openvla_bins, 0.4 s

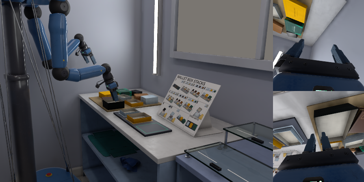R -146 54 1772, 27 90 34, -45 -19 87, 24. L -383 -244 2144, 34 79 51, -69 -16 71, 94. Base. Camera 513, 1 -98 -21

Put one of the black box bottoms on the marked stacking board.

128 146 132 128 128 128 64 128 128 128 128 128 128 255 128 128 128
